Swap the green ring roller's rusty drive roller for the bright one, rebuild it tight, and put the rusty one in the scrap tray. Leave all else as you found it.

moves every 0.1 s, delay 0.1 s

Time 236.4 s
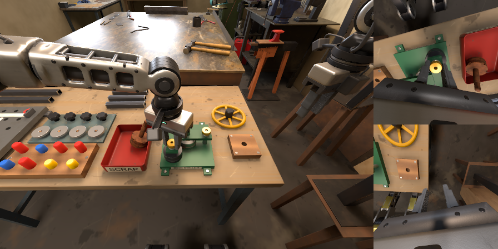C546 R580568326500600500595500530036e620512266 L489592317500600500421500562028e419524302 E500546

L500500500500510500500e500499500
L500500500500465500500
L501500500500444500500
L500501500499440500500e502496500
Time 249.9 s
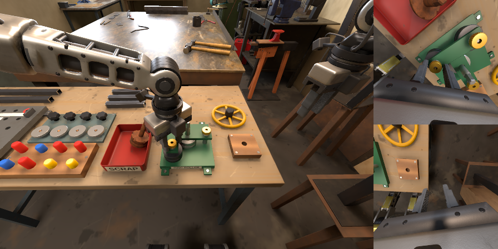C546 R580567326500600500595500530036e620512266 L489592317500600500557500582038e422515302 E500546

L500500500500487500500
L500500500500529500500
L500500501500549500500
L500500501500553500500e499505501
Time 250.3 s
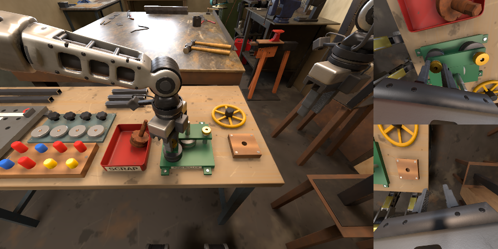C546 R580567327500600500595500530036e620512266 L489592317500600500557500582028e422516302 E500546

L500500501500553500500
L500500501500553500500
L500500501500552500500e498502500
L500500501500552500500
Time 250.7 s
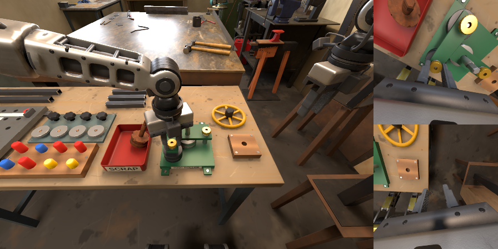C546 R580567327500600500595500530036e620512266 L489592317500600500598500518027e421518302 E500546

L500500500500553500500
L500500500500553500500
L500500500500552500500e499502500
L500500500500552500500
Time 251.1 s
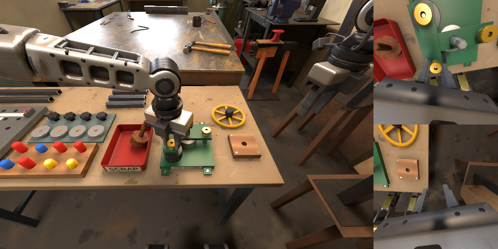C546 R580568327500600500595500530036e620512266 L489593317500600500583500444027e420520302 E500546

L500500500500553500500
L500500500500553500500e498503500
L500500500500553500500
L500500500500553500500
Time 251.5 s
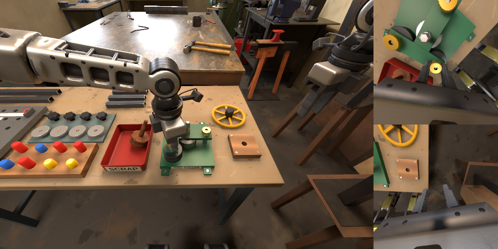C546 R580567326500600500595500530036e620512266 L489593317500600500519500402027e420521302 E500546

L500500500500552500500e499502500
L500500500500552500500
L500500500500553500500
L500500501500552500500e499501500
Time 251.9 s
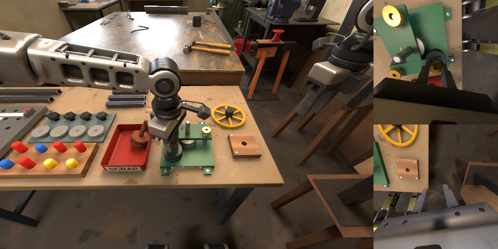C546 R580567327500600500595500530036e620512266 L489593317500600500444500417027e420523302 E500546

L500500501500546500500
L500500501500541500500
L500500501500539500500
L500500501500538500500
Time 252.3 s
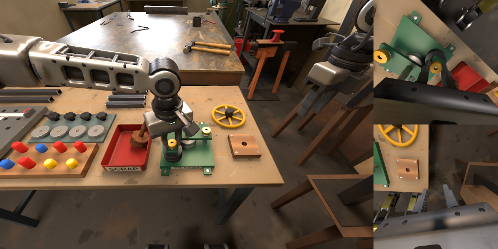C546 R580567327500600500595500530036e620512266 L489593317500600500405500469027e419524302 E500546

L500500500500495500500
hold
hold
hold
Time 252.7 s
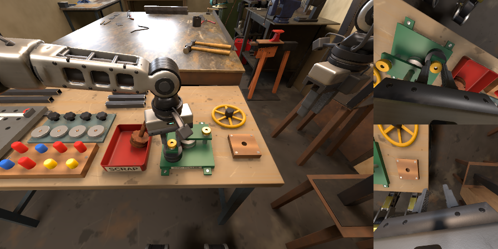C546 R580568326500600500595500530036e620512266 L489593317500600500404500472027e419525302 E500546

hold
L500500500500513500500e501497500
L500500500500527500500
L500500500500534500500
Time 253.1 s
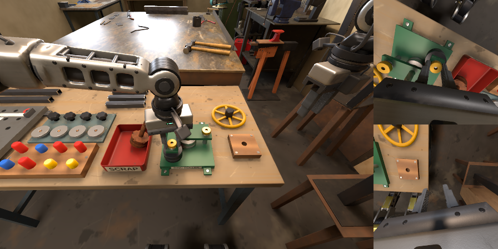C546 R580568327500600500595500530036e620512266 L489593317500600500401500489027e419524302 E500546

L500500499500534500517
L500500499500523500500
hold
hold
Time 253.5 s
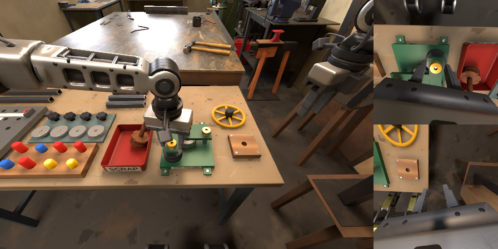C546 R580568327500600500595500530036e620512266 L489593317500600500402500520044e419525302 E500546

L500500500500501500500
hold
hold
R495503506500502500510 L500491500
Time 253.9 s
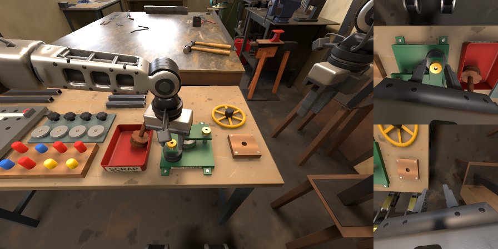C546 R580568327500600500595500530036e620512266 L489593317500600500402500521044e419525302 E500546

R488506514500505500500 L500481500
R477510526500507500500 L498466501e497480496
R468515537500509500500 L495457501e496476494
R463518543500510500500 L485458501e486479490
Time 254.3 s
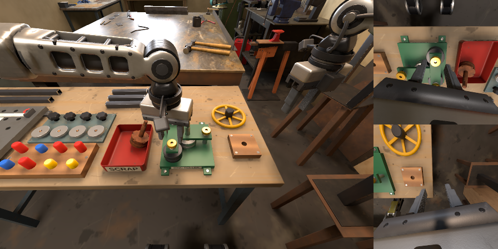C546 R571572337500600500598500521046e612510278 L488579317500600500402500521044e418518301 E500546

R461519546501511500500 L473468502
R459519547501511500500 L458480504
R460520546501510500500 L447490505
R463523543501510500500 L440496507e455505470
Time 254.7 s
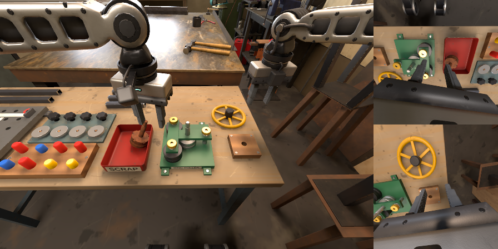C546 R554580356500600499600500505046e592513296 L471570318500600500402500521044e404516292 E500546

R468525537501511500500 L437498506e457506466
R478525525501511500500 L436498506e460509464
R488523514501510500500 L436498506e466508464
R496518507501508500500 L439498506
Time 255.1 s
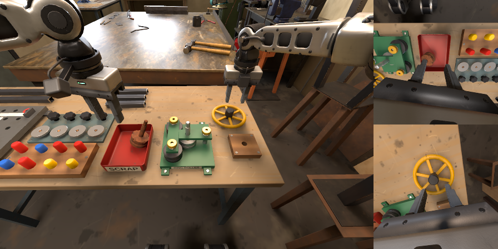C546 R544591367500600500599500490046e576521305 L444569321500600500402500521044e387519277 E500546

R499511503500506501500 L443498505
R500504501 L454499504
R501501500500501500500 L467499503
L480499502
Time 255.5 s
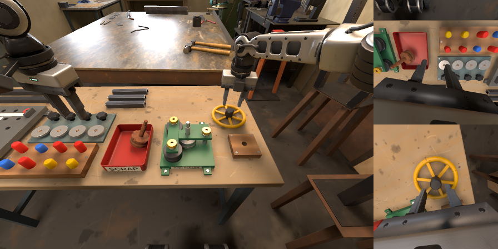C546 R544594368500600500599500484046e575523305 L424568322500600500402500521044e379522266 E500546

L489499502
R500500500
hold
hold
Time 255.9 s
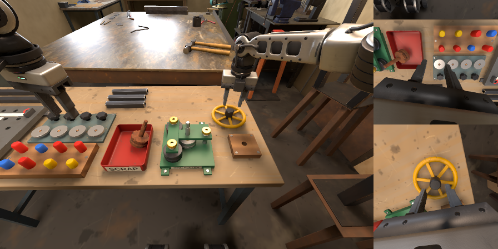C546 R544594368500600500599500484046e575523305 L421568323500600500402500521044e378522265 E500546

L500500500
R500501500
R499509500
R499518500
R500524500
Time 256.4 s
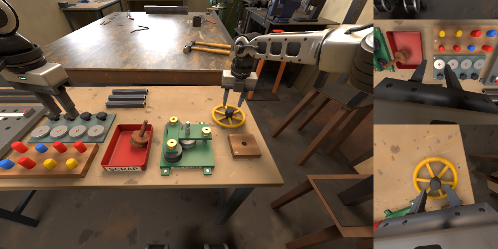C546 R543596368500600500599500484046e575525306 L421568323500600500402500521044e379522265 E500546

R500524501
R500519500
R500512500
hold
